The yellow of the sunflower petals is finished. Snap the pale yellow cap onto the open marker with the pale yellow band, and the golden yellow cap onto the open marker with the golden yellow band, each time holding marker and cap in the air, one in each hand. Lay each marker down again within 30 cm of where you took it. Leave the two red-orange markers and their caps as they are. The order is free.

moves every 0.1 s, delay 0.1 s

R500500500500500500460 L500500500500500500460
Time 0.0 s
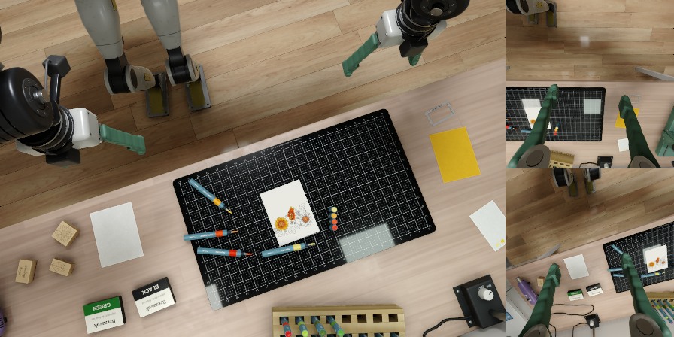C582 R429658277500600500599500517124e359556292 L563676326500600500599500517124e569576395

R501501500500500499460 L499501497500505501460e498494497
R502501499500501498460 L497502493499513502460e494485493
R502502498501501498460 L496503490499520503460e495487490
R503503498501501498460 L495504487498526504460e497494489
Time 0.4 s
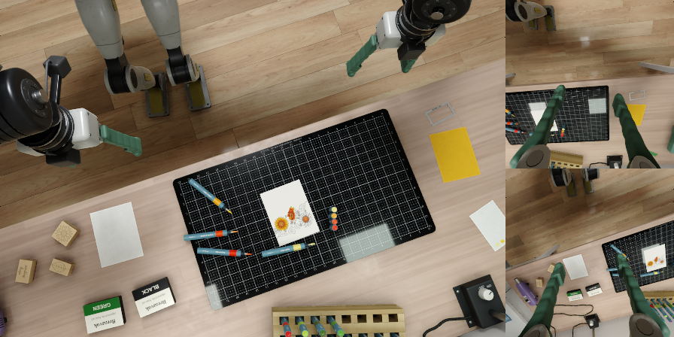C582 R429659277502600500599498516098e359556291 L563676324498600499600502503092e568573393

R505503498501502497460 L494505484497529505460
R505503499501502496460 L495505484497529504461
R504502499501502496474 L494505485496529504500e501504489
R504503498501502496500 L493504484495530504500
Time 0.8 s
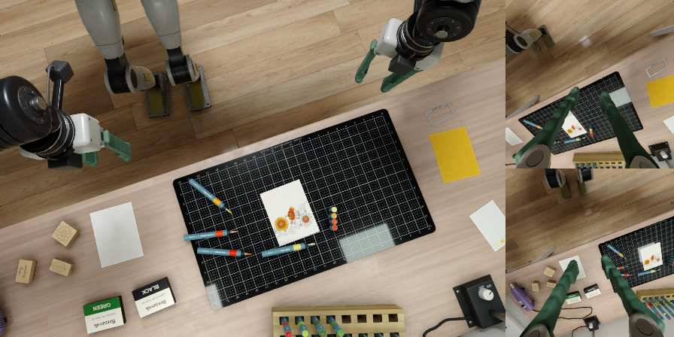C582 R431660276507600502599493513036e356559289 L560679317490599498589508455032e567571386

R506504498501502496500 L494505484495530504500
R506505497502502496500 L495505484494530504500
R506504497502502495500 L494505484494529504500
R506504497501502495500 L494505485493529504500
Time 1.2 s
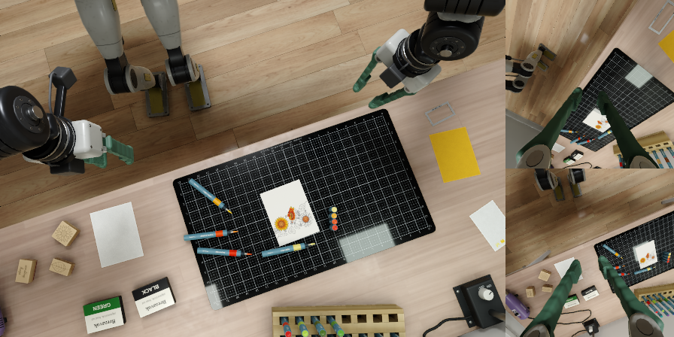C582 R434662275513599504599487510036e354561287 L558681310483599496564508423032e566571381

R506505497501502495500 L494504485492529504500
R507505498502503495500 L494505485492529504500
R507505498502503494500 L494505484492529503500
R507504497502502494500 L494505484491529503500
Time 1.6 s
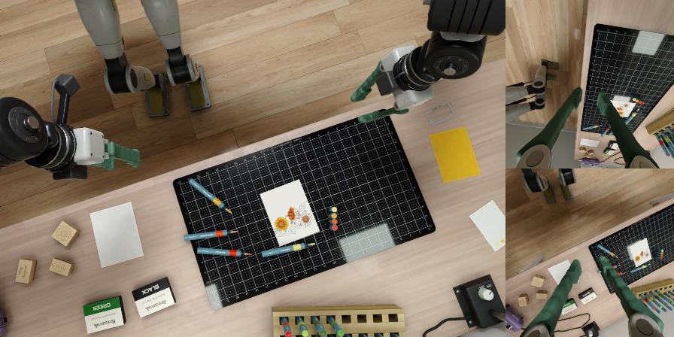C582 R437664274520598505598479506036e350565284 L555683304476597495524501403032e565570375

R506504497502502495500 L494505485490529503500
R507505497502503495500 L495504485490528503500
R507505497502503495500 L495504485489528504500
R507505497502502494500 L494505484489528503500
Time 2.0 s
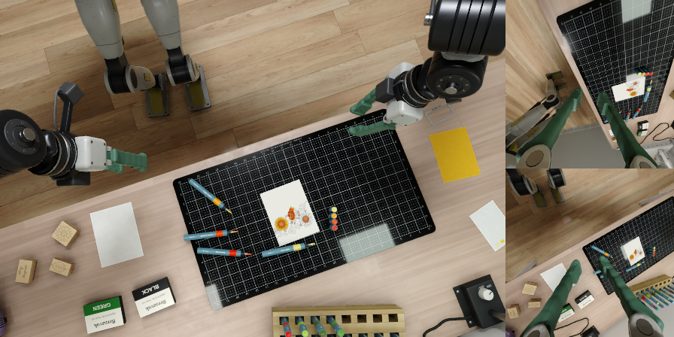C582 R440666272529595508596471500036e346571280 L552685296467594493475484405032e563570366

R507504497502502494500 L494505484488528503500
R506505498502503495500 L494505484487528503500
R507504497502503495500 L494505485487527503500
R507505497502502494500 L494505485487527502500
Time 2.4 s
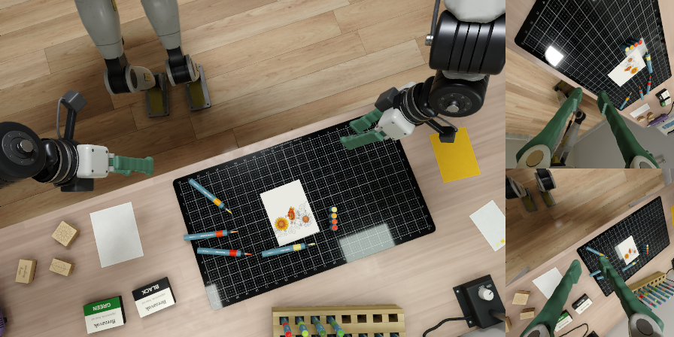C582 R442668271536593509593464496036e343575279 L550687290461592492443469424032e561571361

R507505497503502494500 L494504484486527502500
R506505497503502495500 L494504484486526503500
R507504497502503495500 L495505485485526503500
R507505498502503495500 L495505485484526502500
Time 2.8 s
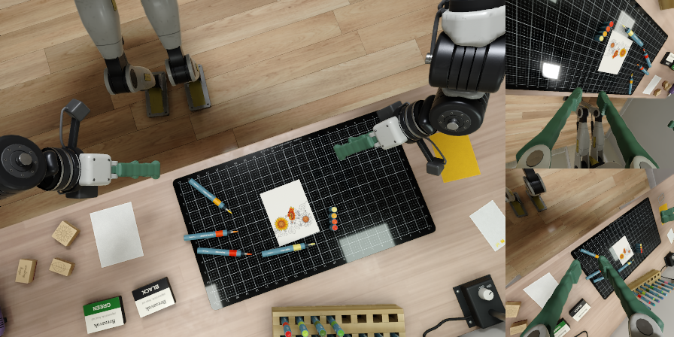C582 R446670270544589512590457492036e340580276 L547689283454588491420454461032e559574354

R507505498503502494500 L494505485484526502500
R507504497503502494500 L494505484484525502500
R506504497503502495500 L494505484483525502500
R506504497502502495500 L494504485482525502500
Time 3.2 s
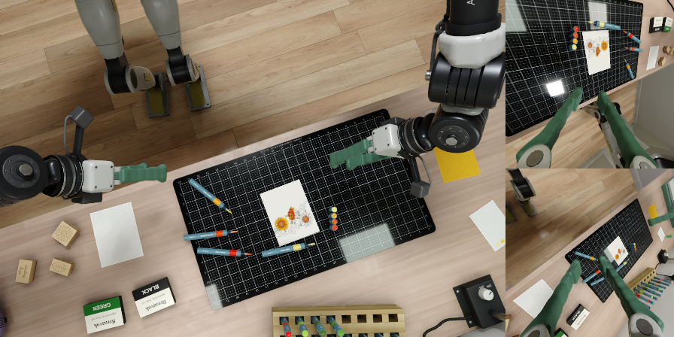C582 R449672269551585514586450487036e337586275 L545692276448585489415448507032e558578347

R507504498502502495500 L494504485482524502500
R506504498502502496500 L494505485482524502500
R505504498502502496500 L495505484481524501500
R505504497503502496500 L495505484481523501500
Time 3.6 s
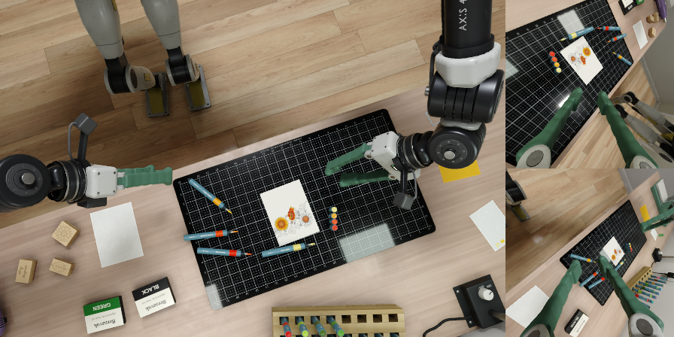C582 R452674268558580515581445482036e335593273 L542694268441580488430457557032e556585341

R505504498503502496500 L494505485481522502500
R505503498502501496500 L494505485480522502500
R504503499501501497500 L494504485479522501500
R504502499501501497500 L494504485480522501500
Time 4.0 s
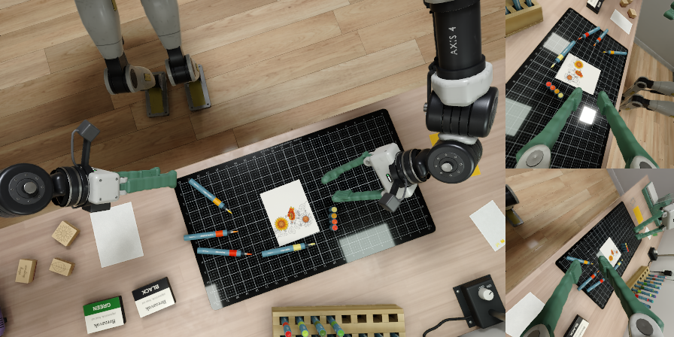C582 R453675267562577516578441478036e334596273 L540696262436575486453475584032e556592337

R504501499501501497500 L495504486482519501500
R503502498502501497500 L496504489484515501500
L497502493489510501500
R501500500 L499501497
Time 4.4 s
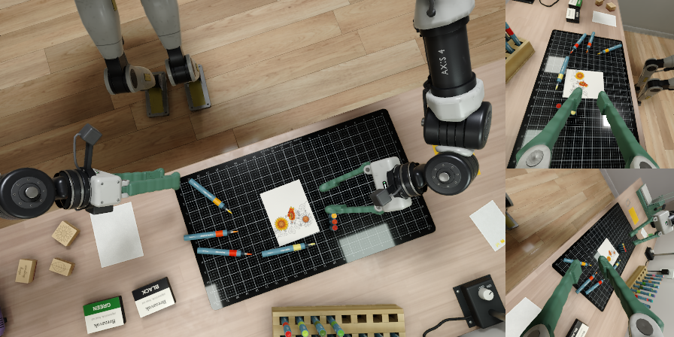C582 R455676266565574517575439476036e333600272 L537697256431571486479500598032e554603333

hold
R500500500
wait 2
L500499500
R500499500e500501500 Le501500500
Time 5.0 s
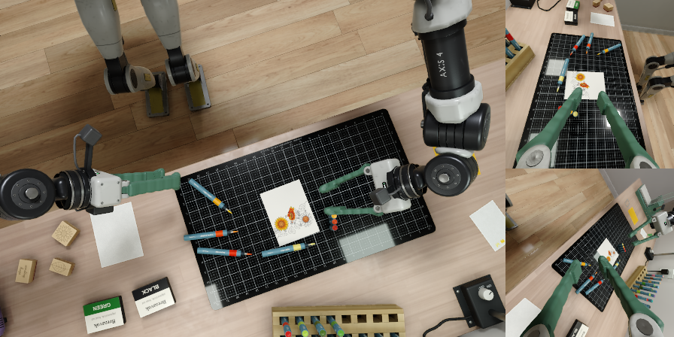C582 R455676266565574517575439476036e333600272 L537697256431571485479500598032e554603333

hold
Re499503499 Le501500502
Re499504500 Le502500502
Re498506499 Le502501501
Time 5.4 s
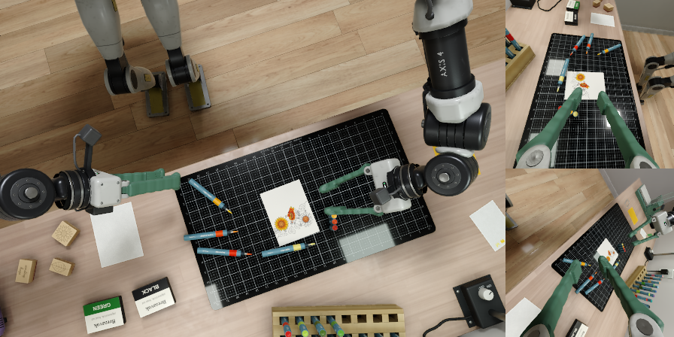C582 R455676266566574517575439476036e332601272 L537697256431571485479500598032e555603333

Re498505499 Le502501502
R500499500e498506499 Le502501502
Re498507499 L500499500e502502502
R501498500e498507499 Le501503502
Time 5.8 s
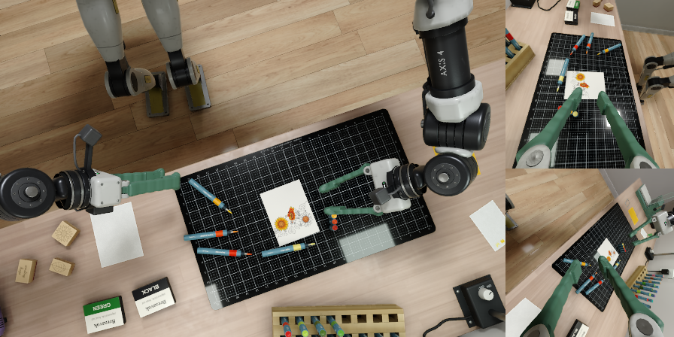C582 R455676266565574517575439476036e332604272 L537697256431571485479500598032e555604334

Re498508499 L500500501e501503502
Re498508499 Le502503503
Re498509499 Le502505503
Re498510498 Le501506503
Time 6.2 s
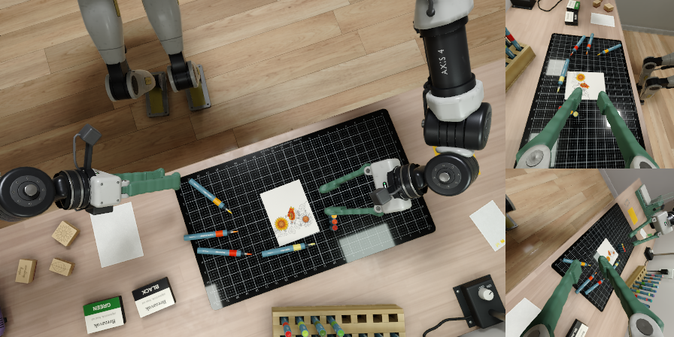C582 R455676266565574517575439476036e331608271 L537697256431571485479500598032e556606336

Re498510498 Le501505504
Re498510498 Le501506504
Re499510498 Le501506504
Re499510498 Le501507504
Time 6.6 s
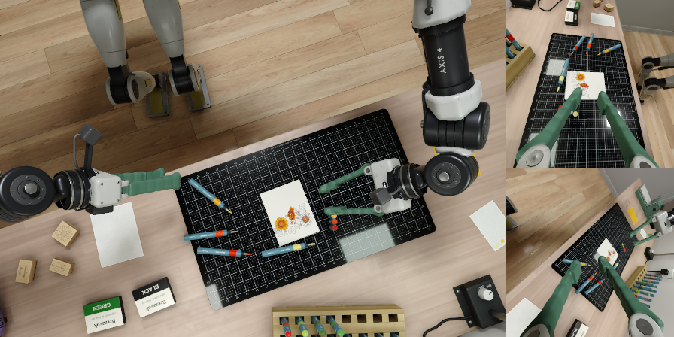C582 R455676266565574517575439476036e330613270 L537697256431571485479500598032e556608338

Re499510498 Le500507503
Re499510498 Le500507503
Re499510498 Le500507503
Re500509498 L500501500e501508503
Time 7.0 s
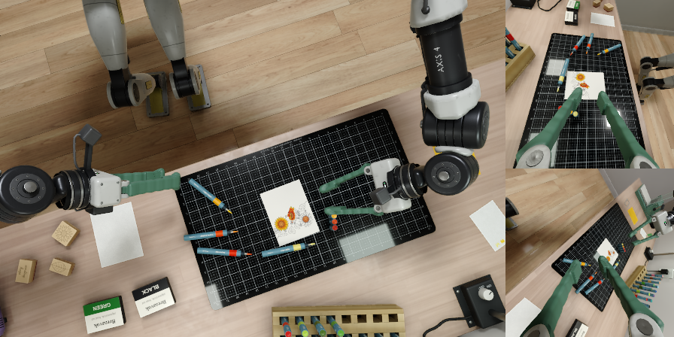C582 R455676266566574517575439476036e330616269 L537697256431571485479500598032e556610339

R500501500e500509498 Le501508503
Re500508499 Le500507503
Re500507499 Le500507502
Re500506499 Le500506502
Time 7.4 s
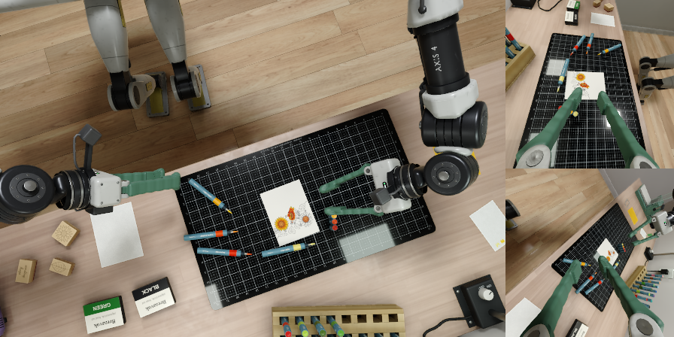C582 R455676266565574517575439476036e329621269 L537697256431571485479500598032e556613341

hold
R501501500e500505499 L500501500e500505501
Re500504499
hold
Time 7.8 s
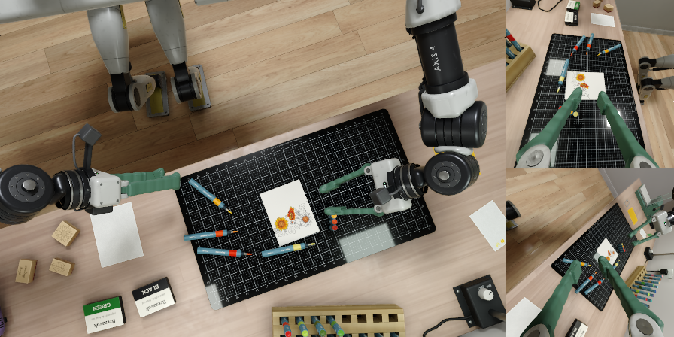C582 R455676267565574517575439476036e330623268 L537697256431571485479500598032e556615341

hold
hold
hold
hold
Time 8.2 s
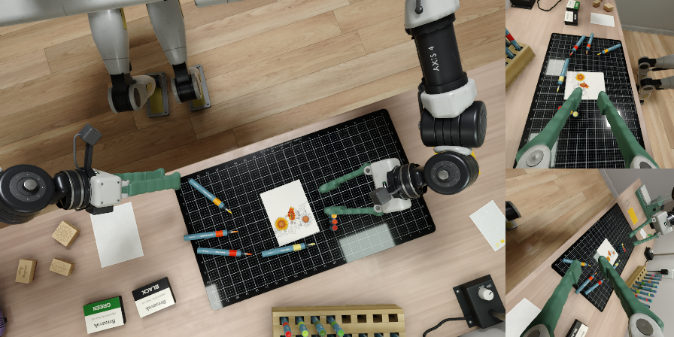C582 R455676267565574517575439476036e330622268 L537697256431571485479500598032e556615341

L496504489
L491507479
L488511469
L486513464
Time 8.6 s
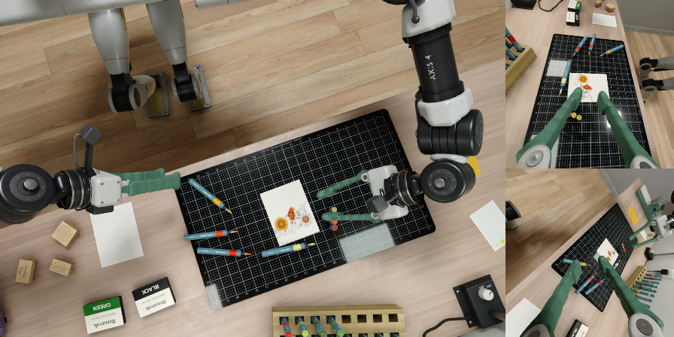C582 R455676267565574517575439476036e330622268 L535698252431571486480500598032e556618337

L484513462
L485512462
L487510467
L490509475
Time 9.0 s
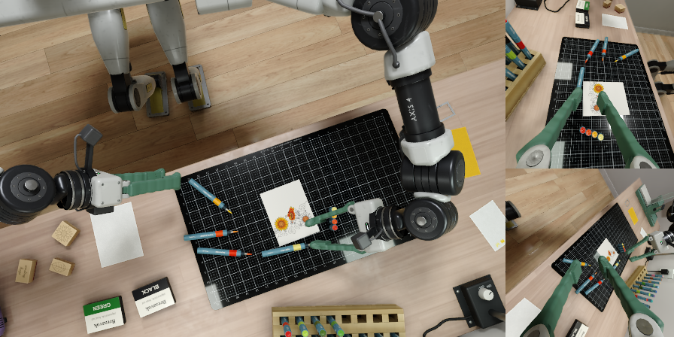C582 R455676266565574517575439476036e330622268 L529704235431571486480499598032e551629324

L494505486
hold
hold
hold
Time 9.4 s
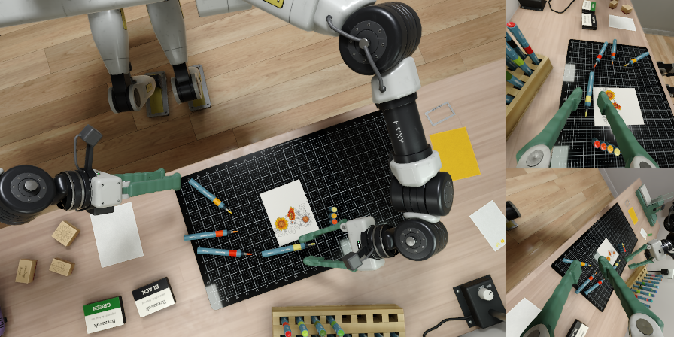C582 R455676266565574517575439476036e330622268 L526706228431571486480500598032e549634318

L498508499
L496515499500501500500
L494520499
L494522499
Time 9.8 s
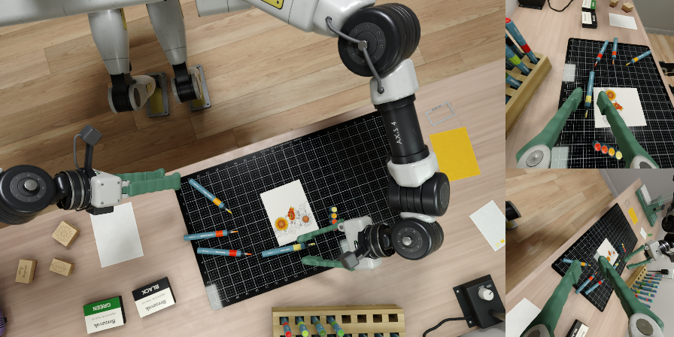C582 R455676266565574517575439476036e330623268 L525710228431571486480500598032e548636317

L494521499
L495517499
L496513499
L498510500
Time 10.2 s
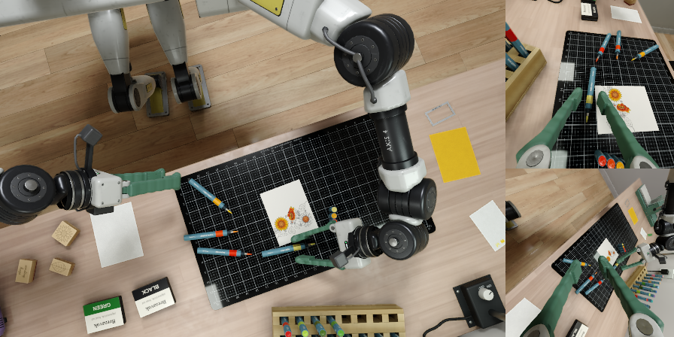C582 R455676266565574517575439476036e330622268 L523718228431571486480500598032e548639315

L499505500
hold
hold
hold
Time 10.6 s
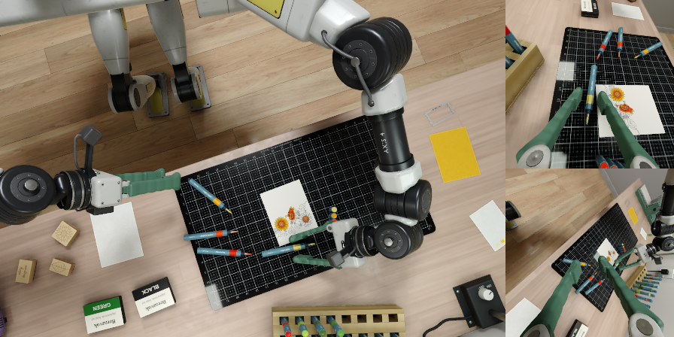C582 R455676266565574517575439476036e330622268 L522721228431571486480500598032e547640315

L500500500500500500468
hold
hold
hold
hold
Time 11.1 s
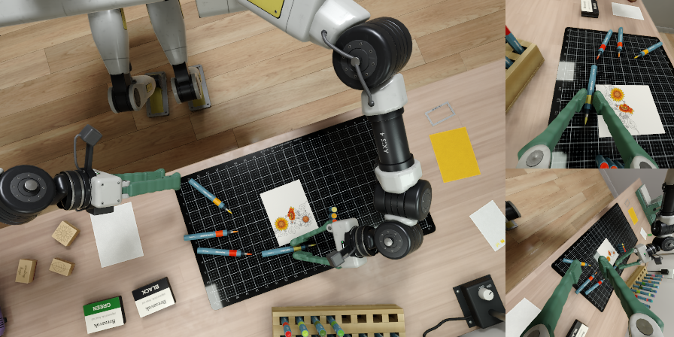C582 R455676266565574517575439476036e330623268 L522721228431571486480500598013e547640315

hold
hold
hold
R503502499501501498500 L500494500
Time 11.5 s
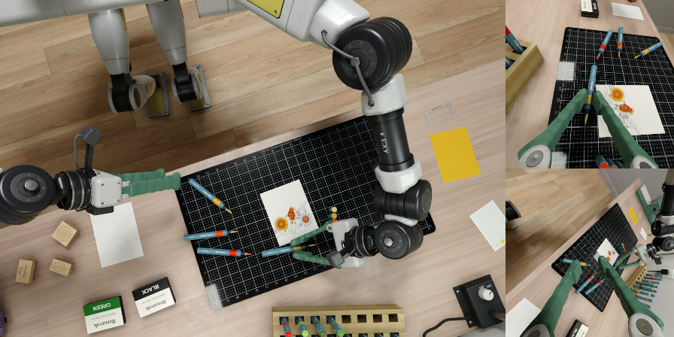C582 R455676266565574517575439476036e330623268 L522721228431571486480500598012e547640315

R508505497504503494500 L500484500
R513509494507504490500 L499474502
R517512491509505486500 L496467506500500501500
R520513490511505484500 L492467514
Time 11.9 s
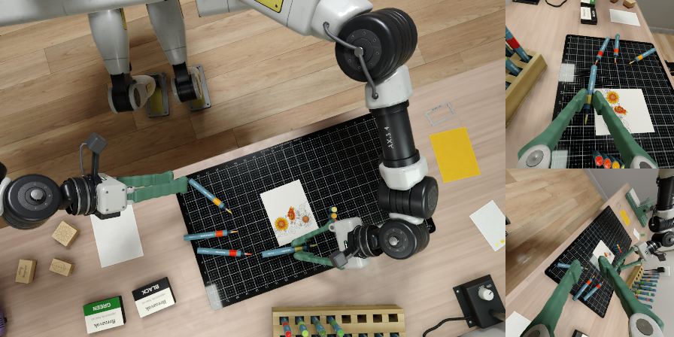C582 R460679265574565519567433468036e328630266 L522712228431571486480500598012e548636317

R521514491512505483500 L486473525500500502500
R522514491512505482500 L481478534500499503500
R523514490513504482500 L478481540500498503500
R522514489513503483500 L476483543500498503500e507466539
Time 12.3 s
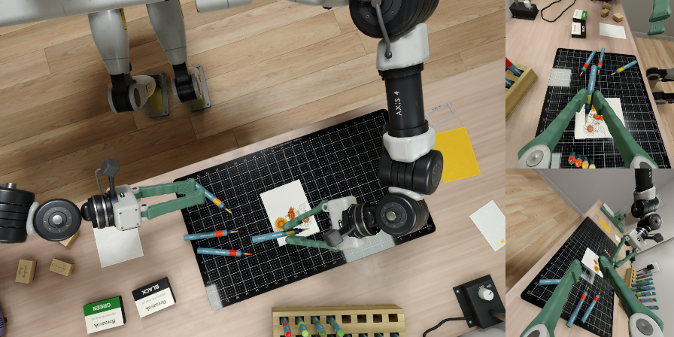C582 R469685260589540523546426451036e326653262 L515701240429568484478500598012e550620327

R520514490512503484500 L476484543500499503500
R518512492511503485500 L479485539500499503500
R515509493509502488500 L483487532500499503500
R509506495506501492500 L488492522e505493520
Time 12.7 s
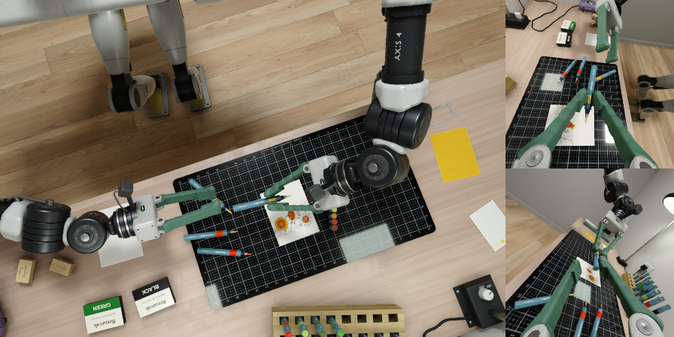C582 R478691257596515525528429436036e329676263 L505694258427565480475501597012e552607344

R504503498 L495497509
hold
R500500500500501500500
hold
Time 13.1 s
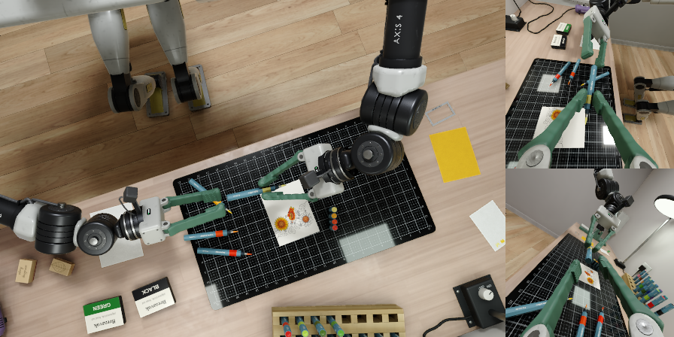C582 R480692255596509525524430433036e332682264 L503693262426564481475500597012e553605350

hold
R508501502500500499500
R516502504500501499500
R522503506
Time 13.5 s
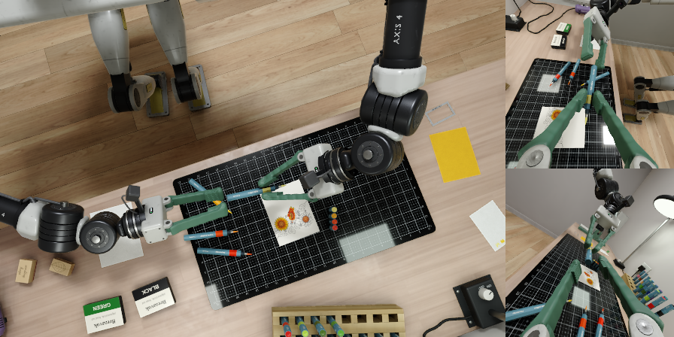C582 R482692256597508524523430433036e333682264 L503692262426564481475500597012e553605350

R524502506500502500500
R524502506
R521502505500501499500
R516502503
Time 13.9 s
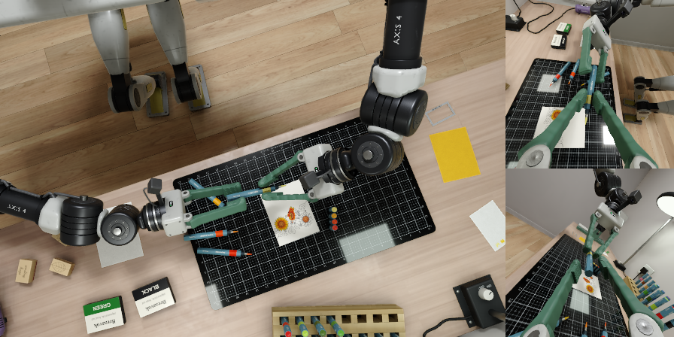C582 R492693259597508523522429432036e341684264 L503693262426564481475500597012e553605349

R511501503500501500500
hold
R501500501
hold
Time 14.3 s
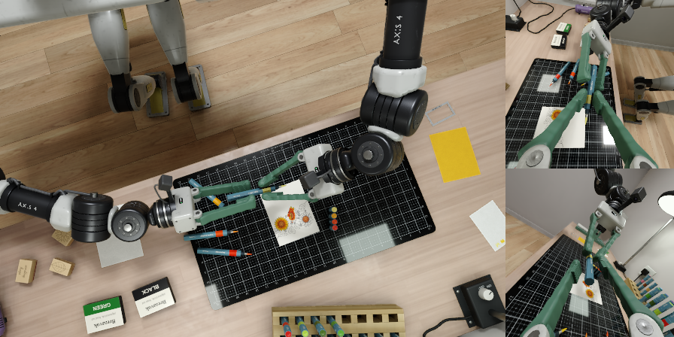C582 R496693260597508522521429432036e346685265 L503693262426564481475500597012e553605350

hold
R500500500500500500464
hold
hold
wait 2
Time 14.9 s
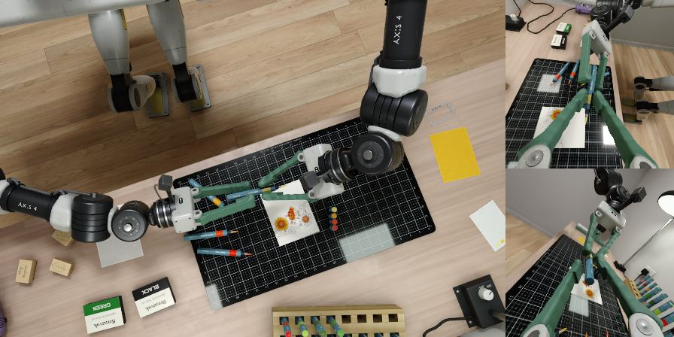C582 R496693260597508522521429432023e346685265 L503693262426564481475500597012e553605350

hold
hold
hold
hold
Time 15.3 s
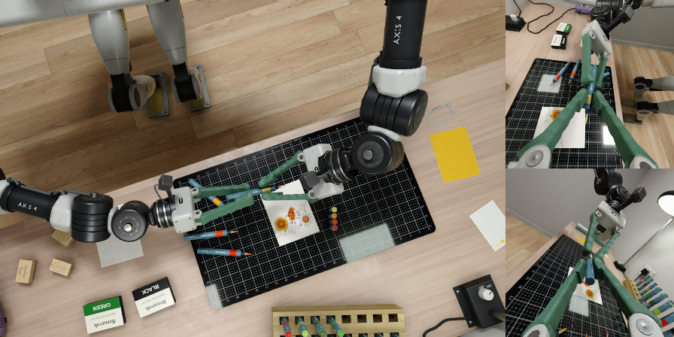C582 R496693260597508522521429432012e346685265 L503693261426564481475500597012e553605350

hold
L500500500500500500518
hold
hold
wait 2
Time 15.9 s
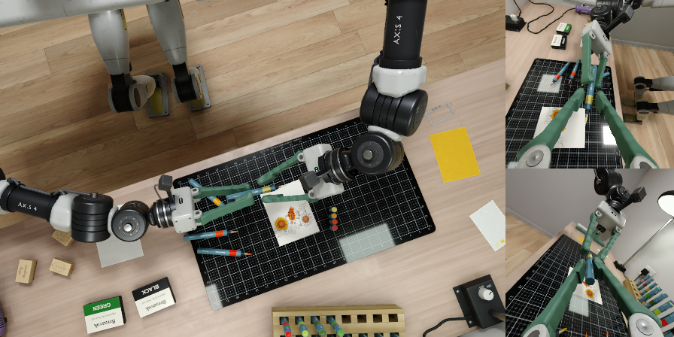C582 R496693260597508522521429432012e346685265 L503693261426564481475500597029e553605350

hold
L506496502
L516490504
L525488504501497499500
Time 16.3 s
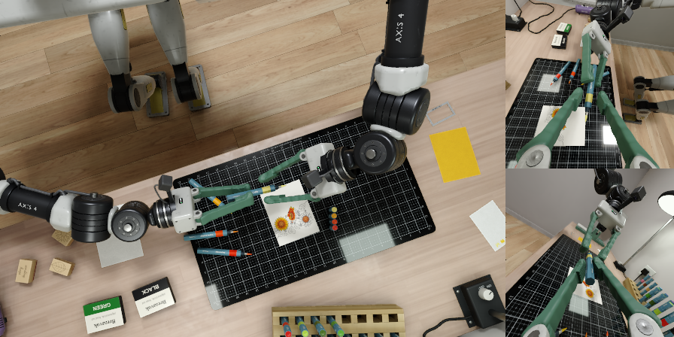C582 R496693260597508522521429432012e346685265 L506691262426564481475500597030e554604352

L530490503501492498500
L530497501502485497500
L528506497503479496500
L526512494503475495500
